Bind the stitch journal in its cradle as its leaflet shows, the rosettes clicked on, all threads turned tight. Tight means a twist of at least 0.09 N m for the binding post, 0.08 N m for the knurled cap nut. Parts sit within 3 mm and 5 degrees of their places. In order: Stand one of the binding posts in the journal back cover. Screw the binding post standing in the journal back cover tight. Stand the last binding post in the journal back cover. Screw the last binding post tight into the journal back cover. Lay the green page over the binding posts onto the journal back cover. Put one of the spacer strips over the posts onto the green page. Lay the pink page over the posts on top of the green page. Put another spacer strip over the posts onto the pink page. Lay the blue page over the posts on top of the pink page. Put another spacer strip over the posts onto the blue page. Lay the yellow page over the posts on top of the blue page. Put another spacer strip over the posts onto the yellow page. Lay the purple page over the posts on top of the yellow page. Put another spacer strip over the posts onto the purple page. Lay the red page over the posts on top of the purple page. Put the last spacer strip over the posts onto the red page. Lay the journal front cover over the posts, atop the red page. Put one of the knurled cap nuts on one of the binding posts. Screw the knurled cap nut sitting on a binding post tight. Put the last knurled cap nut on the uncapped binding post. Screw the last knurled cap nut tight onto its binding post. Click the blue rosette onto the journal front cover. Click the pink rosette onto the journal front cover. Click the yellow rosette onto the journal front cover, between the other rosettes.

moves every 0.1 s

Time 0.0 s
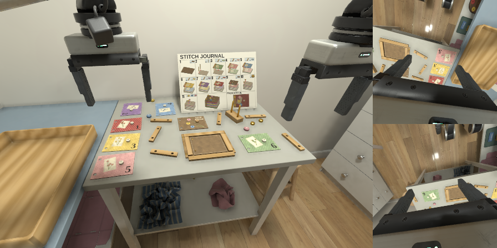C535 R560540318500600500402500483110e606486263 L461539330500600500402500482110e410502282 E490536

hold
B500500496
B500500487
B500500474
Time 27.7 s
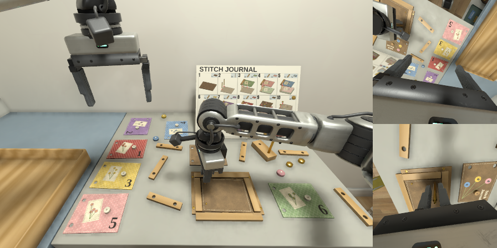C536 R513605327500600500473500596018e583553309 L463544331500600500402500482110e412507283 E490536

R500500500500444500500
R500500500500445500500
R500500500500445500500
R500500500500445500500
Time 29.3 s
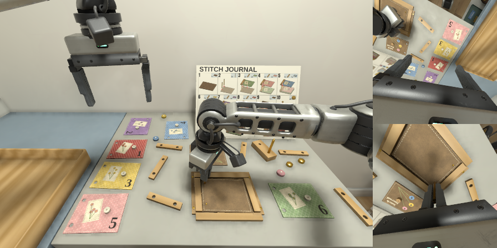C536 R513605327500600500442500419007e583547310 L463544331500600500402500482110e412507282 E490536

R500500500500526500500
R500500500500540500500
R500500500500550500500
R500500500500554500500
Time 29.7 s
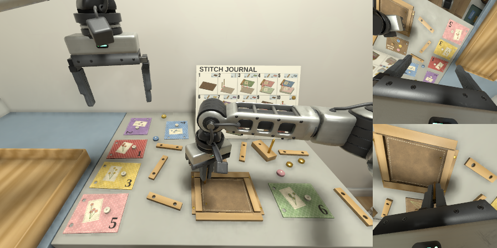C536 R513605327500600500405500469007e583548310 L463544331500600500402500482110e412507282 E490536

R500500500500555500500
R500500500500555500500
R500500500500555500500
R500500500500555500500
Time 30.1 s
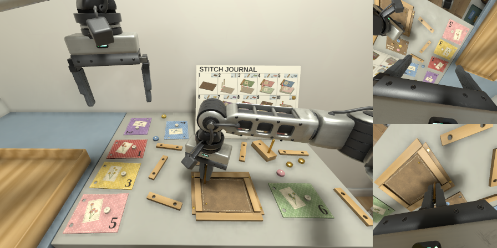C536 R513605327500600500413500549007e583550309 L463544331500600500402500482110e412507282 E490536

R500500500500556500500
R500500500500556500500
R500500500500555500500
R500499500501555500500e500501500
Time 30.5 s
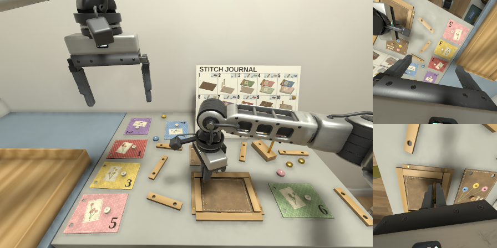C536 R513605327500600500477500597007e583552309 L463545331500600500402500482110e412507282 E490536

R500499500501555500500
R500500500500555500500
R500500500500555500500
R500500500500556500500
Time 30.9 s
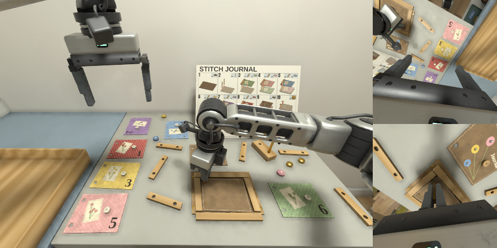C536 R513605327500600500556500583007e583554309 L463544331500600500402500482110e412507282 E490536

R500500500500556500500
R500500500500555500500
R500500500500555500500
R500500500500555500500
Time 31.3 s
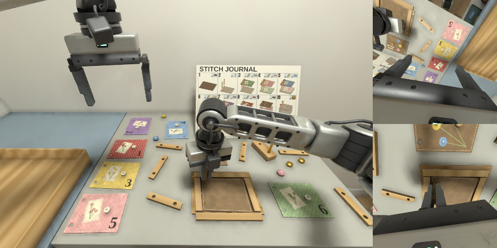C536 R513605327500600500599500515007e582557308 L463544331500600500402500482110e412507282 E490536

R500500500500555500500
R500500500500555500500
R500499500500556500500
R500499500500556500500
